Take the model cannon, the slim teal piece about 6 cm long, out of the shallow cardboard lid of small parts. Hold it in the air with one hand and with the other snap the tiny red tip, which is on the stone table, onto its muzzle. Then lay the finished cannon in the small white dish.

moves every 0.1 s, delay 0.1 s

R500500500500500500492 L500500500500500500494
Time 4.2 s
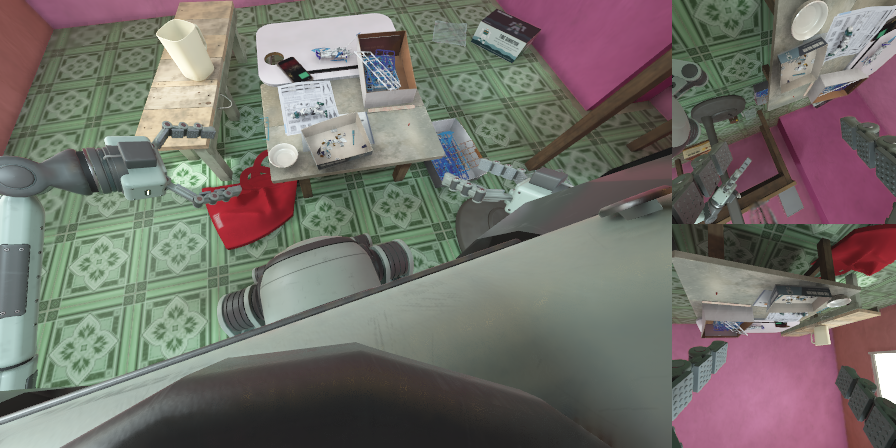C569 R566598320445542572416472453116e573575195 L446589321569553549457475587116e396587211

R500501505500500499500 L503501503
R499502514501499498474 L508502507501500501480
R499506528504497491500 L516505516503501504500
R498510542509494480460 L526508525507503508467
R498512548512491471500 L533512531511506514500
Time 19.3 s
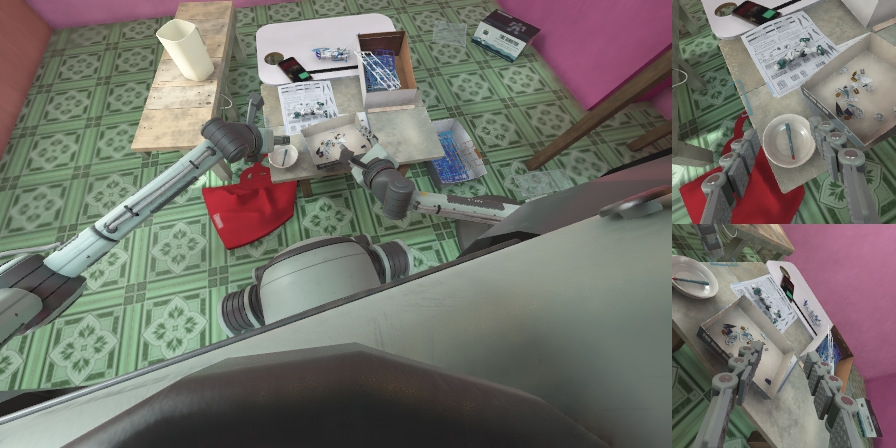C569 R511613353474539588566441546050e609577278 L456622364509573567599498489059e394578258

hold
hold
hold
hold
hold
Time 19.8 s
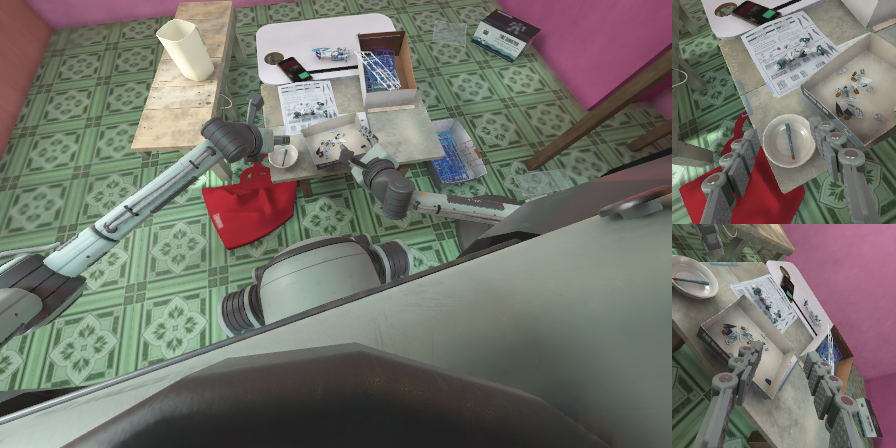C569 R511612353474539588567441546050e609577278 L456622364509573568599498489059e394578258

hold
hold
hold
hold
hold
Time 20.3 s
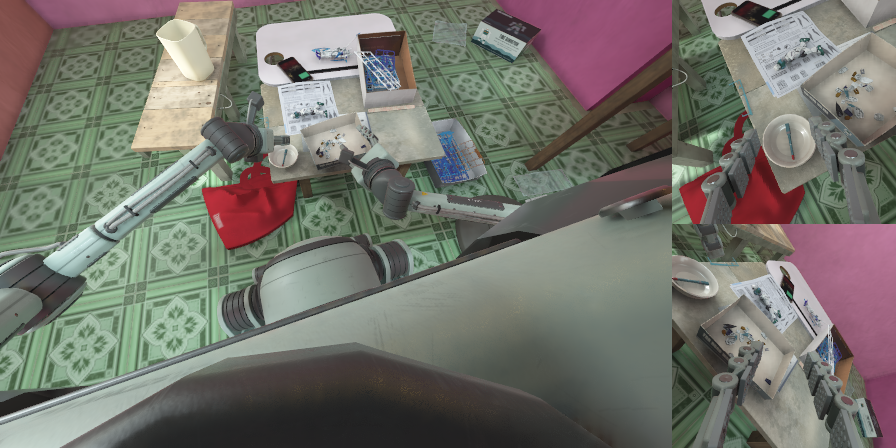C569 R511612353474539588567441546050e609577278 L456622364509573568599498489059e394578258

done
